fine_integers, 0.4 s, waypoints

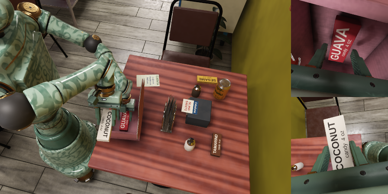R 441 -274 1180, -6 -48 -87, -99 11 0, 45. L 479 -91 861, -4 -34 -94, 99 -12 0, 54. Base. Camera 576 -652 1910, 1 55 -83, 100 -2 0
44103,-27447,118025,18152,-20305,4655,4482,47887,-9082,86127,21602,19116,-3837,5381,0,0,0

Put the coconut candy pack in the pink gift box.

44087,-27760,115948,18102,-20252,4723,4193,47702,-6870,93971,21601,19114,-3830,5381,3,7,2
